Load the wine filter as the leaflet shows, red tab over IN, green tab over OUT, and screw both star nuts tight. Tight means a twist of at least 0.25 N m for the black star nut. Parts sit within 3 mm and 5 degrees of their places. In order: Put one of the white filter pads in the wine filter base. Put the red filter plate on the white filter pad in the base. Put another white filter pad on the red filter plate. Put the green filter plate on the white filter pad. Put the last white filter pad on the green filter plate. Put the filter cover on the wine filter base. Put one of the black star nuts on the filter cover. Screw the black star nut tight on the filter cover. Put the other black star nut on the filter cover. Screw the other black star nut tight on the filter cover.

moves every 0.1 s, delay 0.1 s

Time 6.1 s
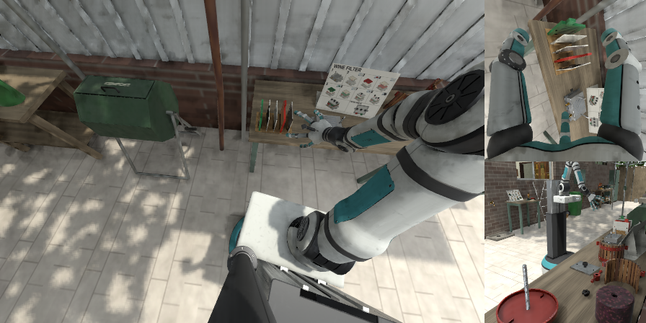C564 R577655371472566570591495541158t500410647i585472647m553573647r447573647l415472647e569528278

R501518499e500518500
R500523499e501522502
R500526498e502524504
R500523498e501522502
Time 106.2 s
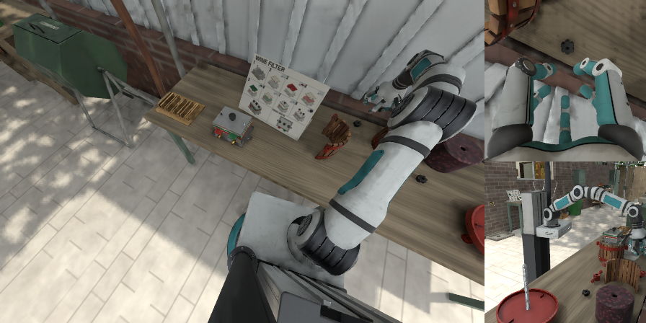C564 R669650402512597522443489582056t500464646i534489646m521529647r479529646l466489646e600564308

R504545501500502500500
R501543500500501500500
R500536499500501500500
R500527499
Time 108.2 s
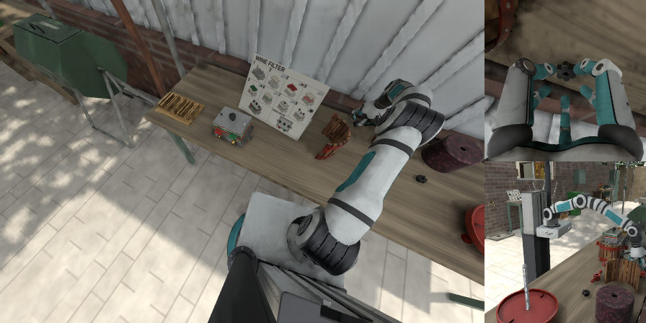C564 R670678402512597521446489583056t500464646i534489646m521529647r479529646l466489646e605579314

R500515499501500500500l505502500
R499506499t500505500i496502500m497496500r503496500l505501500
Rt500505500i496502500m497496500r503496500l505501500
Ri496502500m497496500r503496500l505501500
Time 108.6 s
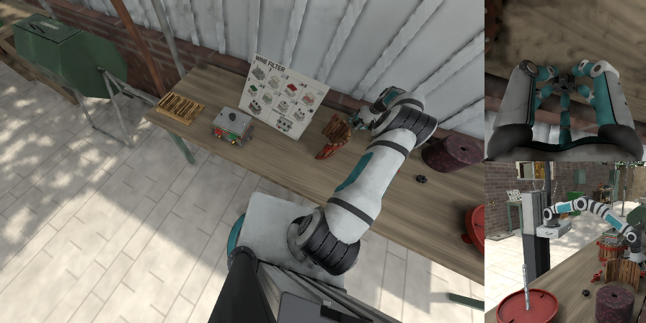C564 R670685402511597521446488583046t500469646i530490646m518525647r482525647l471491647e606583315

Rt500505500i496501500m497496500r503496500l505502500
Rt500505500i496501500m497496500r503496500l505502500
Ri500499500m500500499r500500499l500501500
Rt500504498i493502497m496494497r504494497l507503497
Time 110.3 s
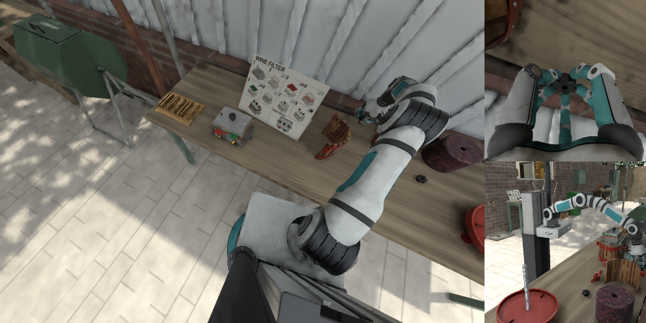C564 R670673402511597522446488583035t500476646i525492646m515521646r485521646l476492646e604576313

hold
R500487499
R500474499500499499500i484508492l517507492
R500459499
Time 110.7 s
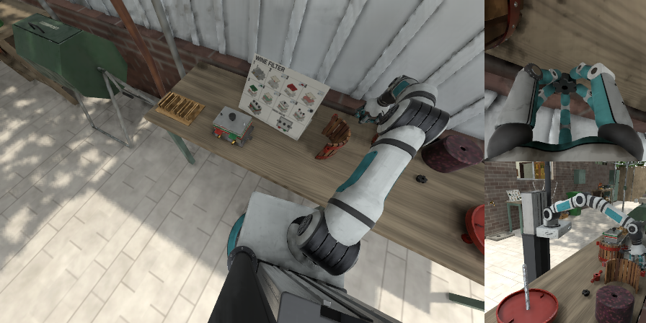C564 R670671402511597521446488583035t500476646i525492646m515521646r485521646l476492646e604576313

R498452499500498499500
R499446499
R497446498500498499500
R488450494500495498500
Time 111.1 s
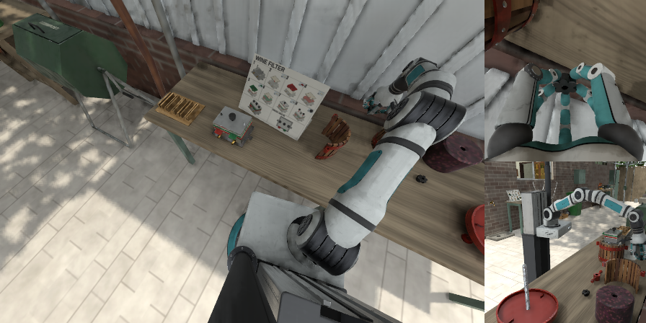C564 R670652402512597522444488582035t500476646i525492646m515521646r485521646l476492646e602568310

R477457490500492496500
R464472484501489495500
R456487481501486494500
R452496479501485494500
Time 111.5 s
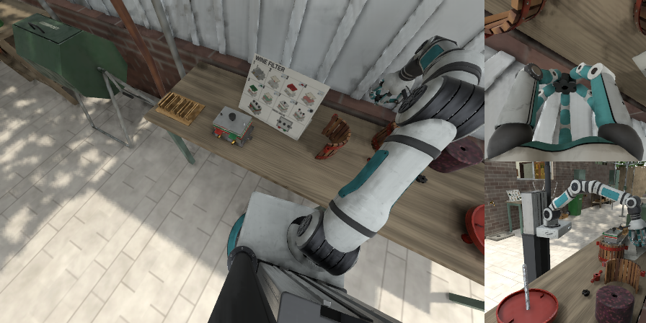C564 R661635399515596524435491575035t500476646i525492646m515521646r485521646l476492646e593553302

R450498479500485494500
R450499478500485495500
R450500478500485496500i484508492l517508491
R450500480500485496500
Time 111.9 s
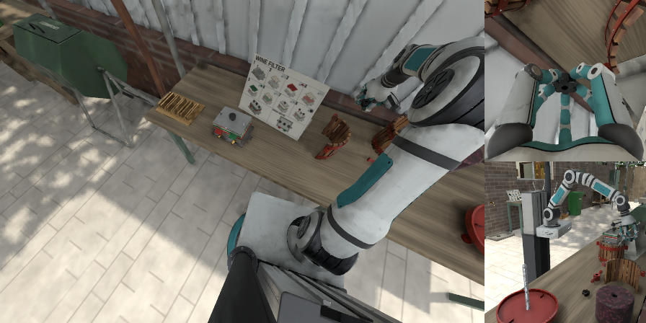C564 R641634390517594529419497558035t500476646i525492646m515521646r485521646l476492646e580537291

R449499481499485497500
R449499482498484498500
R449499482497484498500
R449499484498484498500
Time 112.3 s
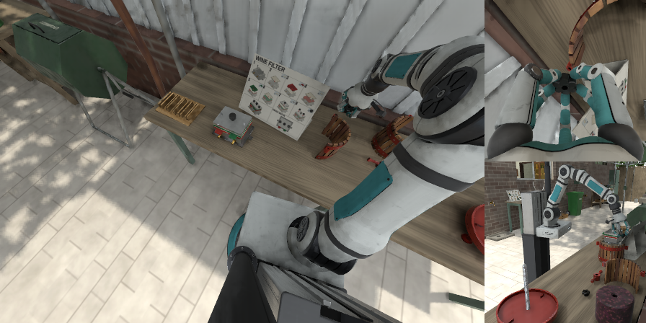C564 R616634382515594532407503536035t500476646i525492646m515521646r485521646l476492646e568528278

R449499485498484498500
R449499486498483499500
R448499487498483499500
R448499489498483499500
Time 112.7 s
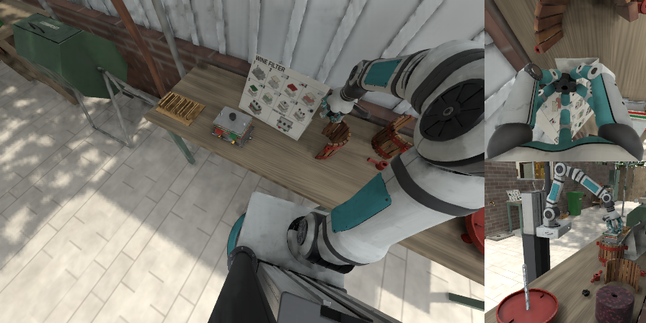C564 R597634376511594532401507515035t500476646i525492646m515521646r485521646l476492646e562525271

R448499491498482498500
R448499493499482498500t500510495i484509492
R448500495499482499500
R448499498500482499500
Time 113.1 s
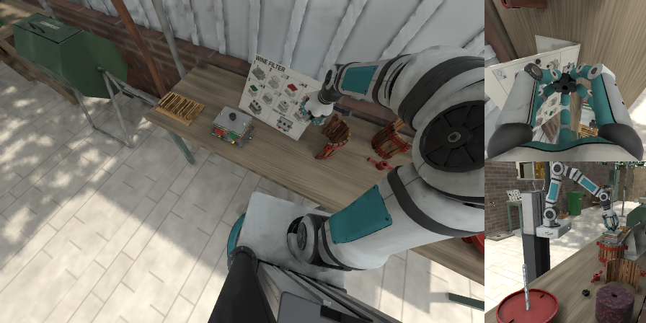C564 R574634373506594532401510489035t500476646i525492646m515521646r485521646l476492646e557524265

R447499501500481499500
R447499504500481499500
R448499508499481499500
R450499511498481499500
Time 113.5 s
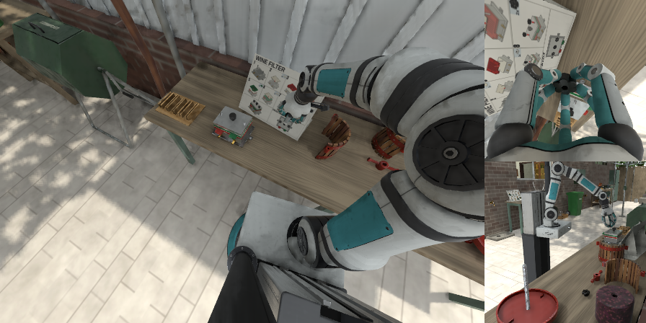C564 R551634373500594533408513463035t500476646i525492646m515521646r485521646l476492646e554524265

R451499512497482499500
R452499513495482499500
R454499513493482499500
R456499512492483499500
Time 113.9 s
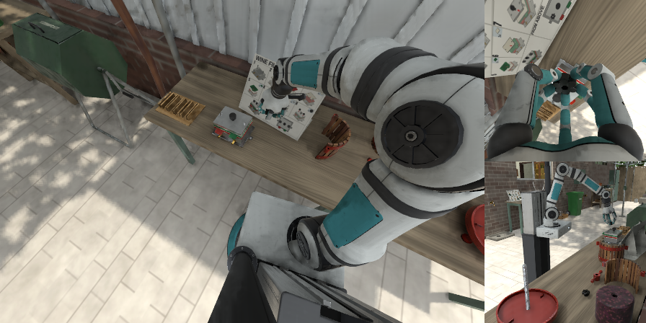C564 R529634378495596527422513439035t500476646i525492646m515521646r485521646l476492646e550526273

R458500511491484500500
R461508510489485500500
R466517510489486500500
R476529507492489500500
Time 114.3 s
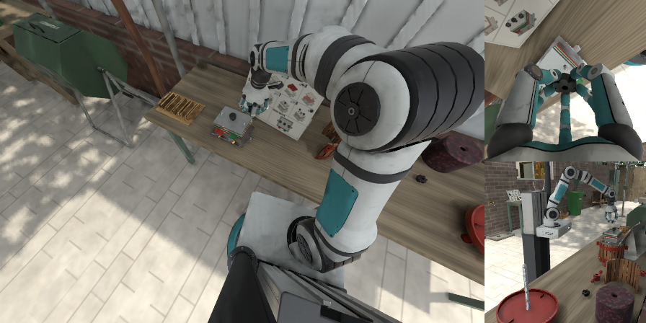C564 R509637384491599509441502419035t500476646i525492646m515521646r485521646l476492646e542534291

R487537503495492501500
R496535500497495501500
R500527499498498500500
R501515499
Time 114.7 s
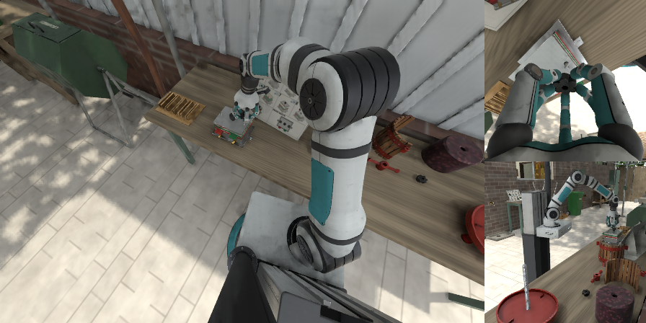C564 R504650385491600500450496414035t500476646i525492646m515521646r485521646l476492646e539540299

hold
hold
hold
hold
hold
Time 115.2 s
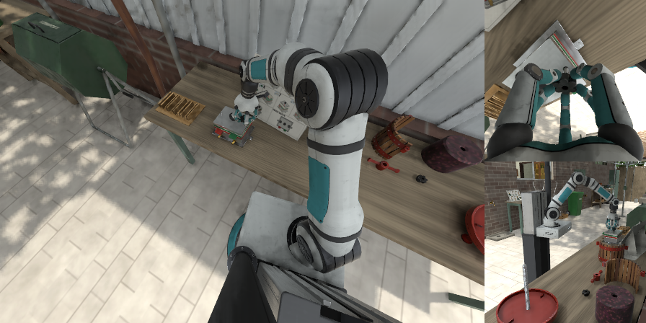C564 R504654385491600500450495413035t500476646i525492646m515521646r485521646l476492646e538541301

hold
R502498499i484510491m488484490r511486492
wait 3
R501503499501500501500i484509491m488485490r512485491
R501507499
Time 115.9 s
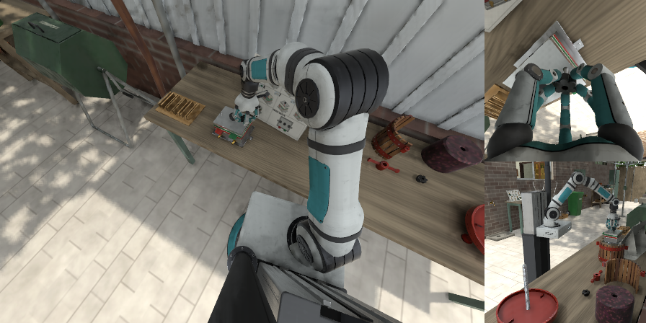C564 R504654385491600500450495413035t500476646i525493646m515521646r485521646l476492646e538541301

R501509499500500501500
R500509499500500500500
R501508499500500495500
R501506499501500490500
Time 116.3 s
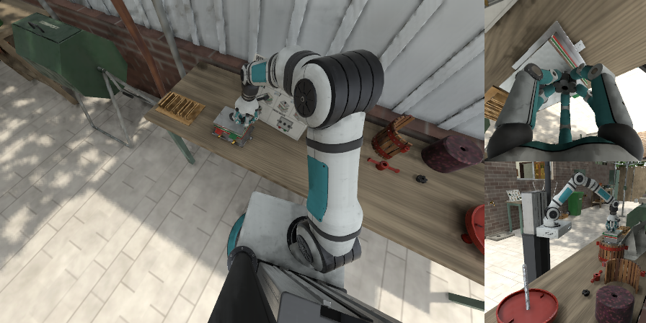C564 R504658385491600500450495413035t500476646i525493646m515522646r485521646l476492646e538542302

R501503499501500492500
hold
hold
R503502499499522499500
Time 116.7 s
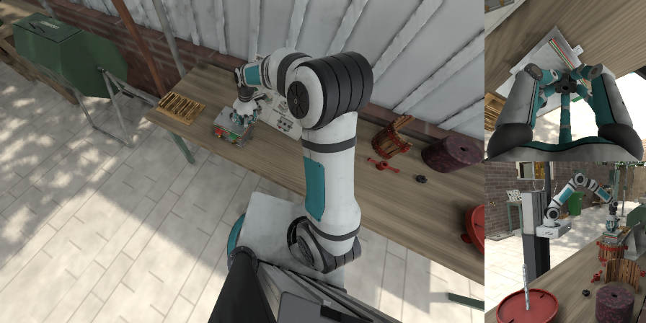C564 R504659385499600501450500413035t500477645i525493646m515522646r485522646l476493646e536543303

R503502499499544499500
R503502499499553499500
R503502498499553500500t500507497i487507493m490486492r510487493l514507493
R503502498500537500500t500503499i494503498m496494498r504494498l506503498
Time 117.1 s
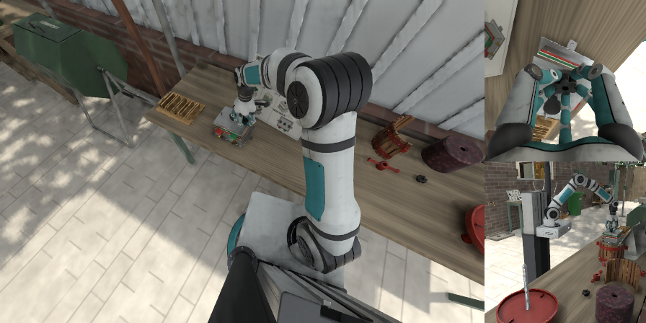C564 R505659386499600501406499465035t500477645i525493646m515522646r485522646l476493646e536543303

R504502497500516499500t500499500i500501500m499500500r500499500l500499500
R504502497i501500500m500501500r499500500l500499500
R504501498t500499500l499500500
R504500499t500499500i501500500r500500499l499500500
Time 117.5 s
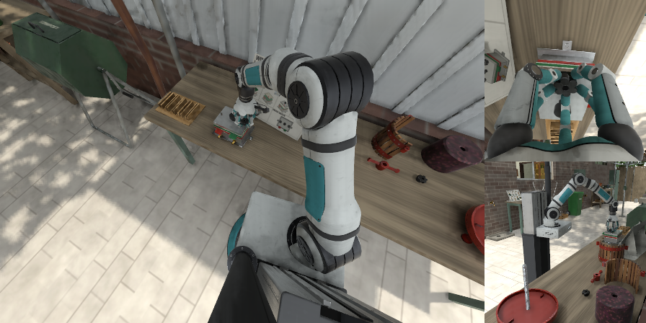C564 R505659385499600501402500479039t500476645i526493646m516524647r484523647l475492646e536543303

R505499499t500497500i502499500m501501499r499501499l498500500
R506499498t500493500i506498500m504503499r497504499l494498500
R507498498t500489501i509496500m506506499r495506499l490497500
R507498499t500487501i511495500m508509499r493508499l488496500
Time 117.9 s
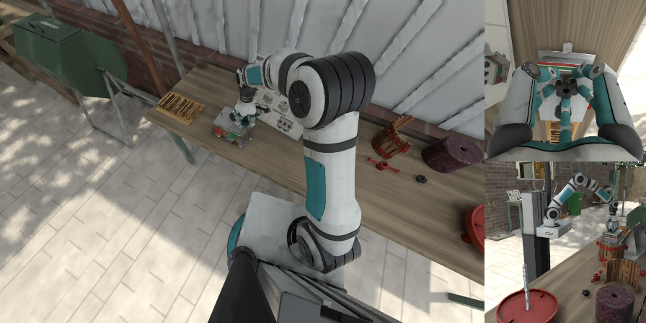C564 R507659385500600501402500479048t500471645i530492646m519527646r480529647l472491646e536543303

R507498499t500487501i512495500m507509500r491510499l488495500
R507498499t500488500i511496500m506508500r491510499l489496500
R507498499i507498500r496505500
R506498498t500496500r500501501
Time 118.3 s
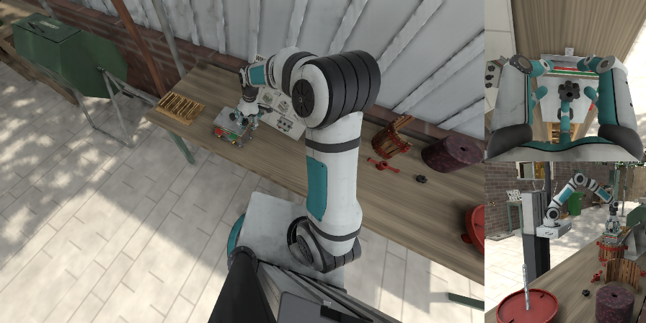C564 R510659385500600501402500479076t500455646i543486646m526536646r471539646l458487646e537543302

R507498498r502498501
R512498501500499500500
R520499503500498500500
R523499498500498500500
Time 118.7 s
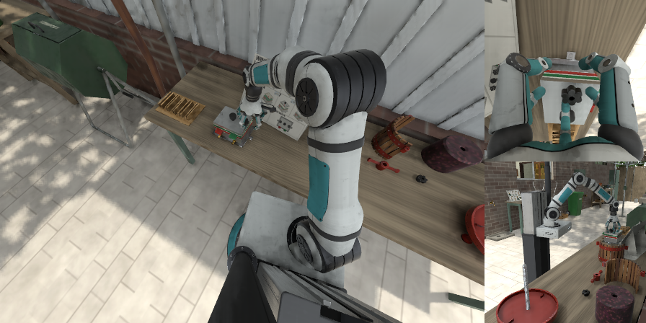C564 R514659386500600501403500478080t500453647i545486646m528538646r471541647l456486646e539542302

R522500491500498500500r502495499
R515499483500497500500r505494499
R507500477r508495499
R497500477499497500500r509497499
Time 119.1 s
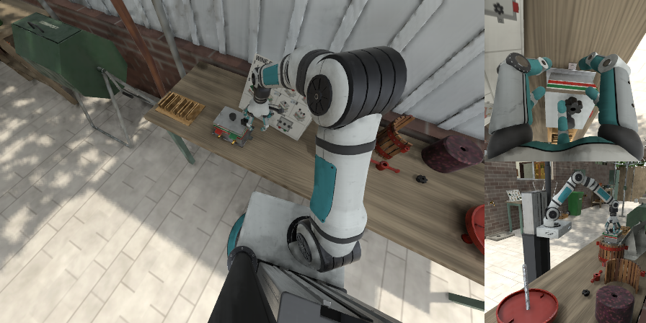C564 R521659382499600501403499475080t500453647i545486646m528538646r464535646l456486646e542540300

R487500480499496499500r509502500
R480501489500496499500r506507501
R477502498500496500500r502511502
R480502509499497500500r499516503
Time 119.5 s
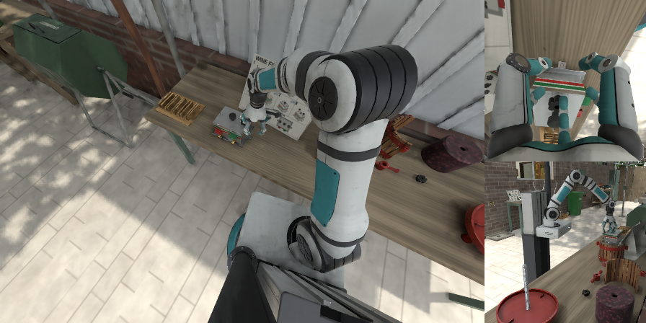C564 R515658377499600501404500471069t500453647i545486646m528538646r479526643l456486646e541537296

R486501517499497499500r494516504
R496500522500497499500r492514503
R505500522500498500500r490508502
R514499516500498500500r490503501
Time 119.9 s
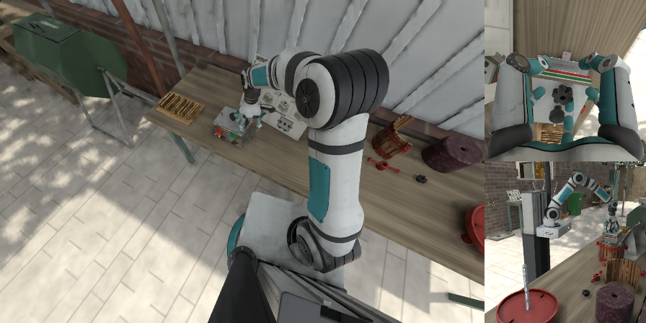C564 R512659385500600500406500466082t500453647i545486646m528538646r478547647l456486646e538542302

R520499510501498500500r492498501
R522499499501498500500r495493501
R521499490500498500500r499490500
R514500482500498500500r505487499
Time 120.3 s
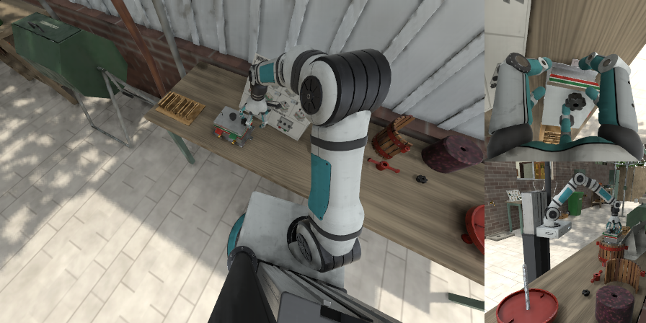C564 R519659387499600500407500464088t500453647i545486646m528538646r463550648l456486646e541542303

R506500477500497500500r511488499
R496500476500496500500r514489499
R487500479499496499500r516496499
R479501488499496499500r512505500
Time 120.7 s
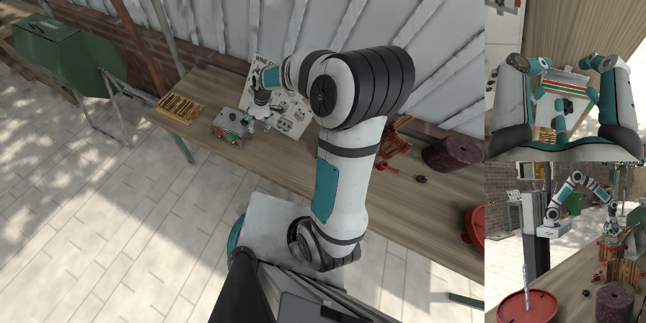C564 R520659379499600501408499462075t500453647i545486646m528538646r467526645l456486646e542538298

R476501498499496499500r506510501
R480502509499496500500r500514503
R486502517500497500500r495516504
R496501522500498500500r491516504
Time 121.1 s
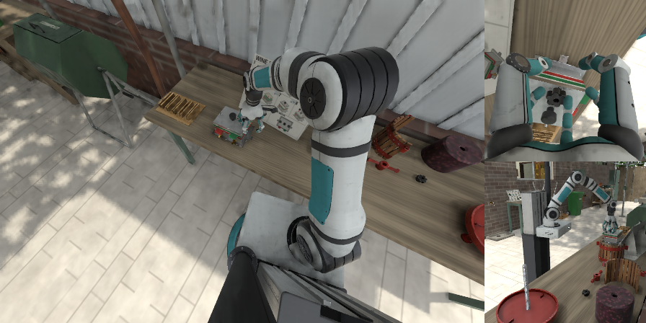C564 R512659381499600500410499457071t500453647i545486646m528538646r486533643l456486646e539539299

R506500522500498500500r487510503
R516500516500498500500r488503502
R521500509501498500500r491497501
R516499503r496492500
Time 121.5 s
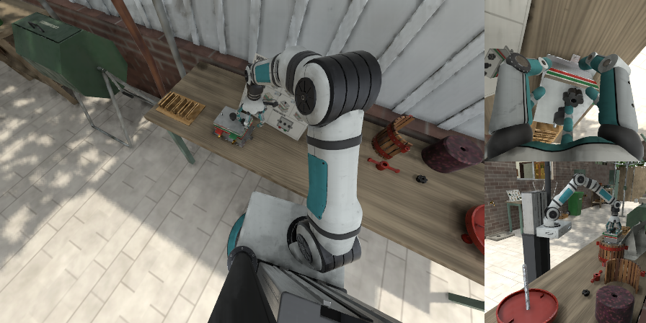C564 R516660389499600500412499453087t500453647i545486646m528538646r469552648l456486646e540544304

R508499500r502489499
Rr505487499
Rr506487499
Rr507488499
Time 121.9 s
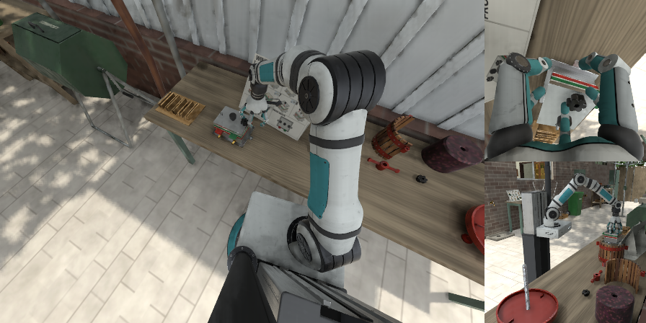C564 R518660389499600500412500453083t500453647i545486646m528538646r467544647l456486646e541544304

R502499497500499500500r507491499
R508499492500498500500r507494499
R513499486500498500500
R510499479500497500500r506498499
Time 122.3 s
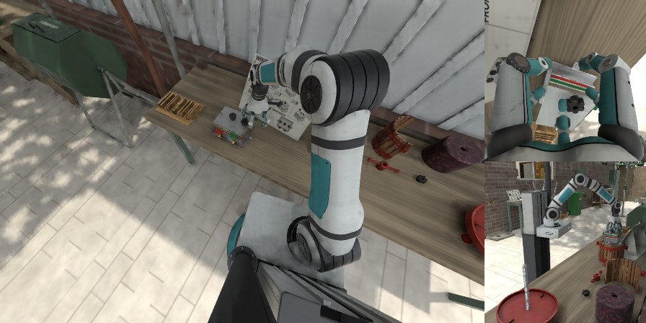C564 R520660388499600501412500452077t500453647i545486646m528538646r469533647l456486646e541543304

R502499477500497500500r508502499
R491500479500497500500r506506500
R483500485499497500500r504509501
R479501495499497499500r500511502
